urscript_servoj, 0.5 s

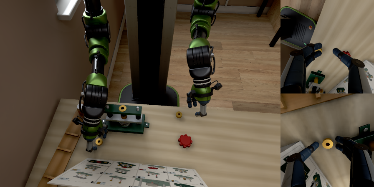R joints -11 -3 98 -19 -60 -149, 508 -168 770, 0 0 -100, -97 26 0, 43, tips 0 -31 145, 12 29 147, -12 29 147. L joints -8 -25 129 -20 -68 -148, 360 219 838, 0 0 -100, 93 38 0, 28, tips 0 23 145, 12 -22 146, -12 -22 147. Torso joints 634. Base. Camera 817 53 1542, -59 -8 -80, -10 99 -2
servoj([-0.1941, -0.0442, 1.7066, -0.3339, -1.0401, -2.6066]) # right
rq_move(168) # right
set_thumb([0.000, -0.031, 0.145]) # right
set_index([0.012, 0.029, 0.147]) # right
set_middle([-0.012, 0.029, 0.147]) # right
servoj([-0.1387, -0.4448, 2.2436, -0.3568, -1.1910, -2.5907]) # left
rq_move(199) # left
set_thumb([0.000, 0.023, 0.145]) # left
set_index([0.012, -0.022, 0.146]) # left
set_middle([-0.012, -0.022, 0.147]) # left
set_torso([0.634])
set_base([0.000, 0.000, 0.0000])

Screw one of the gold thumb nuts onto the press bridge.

servoj([-0.1940, -0.0419, 1.6978, -0.3352, -1.0327, -2.6044]) # right
rq_move(193) # right
set_thumb([0.000, -0.024, 0.145]) # right
set_index([0.012, 0.023, 0.147]) # right
set_middle([-0.012, 0.022, 0.147]) # right
set_index([0.012, -0.021, 0.146]) # left
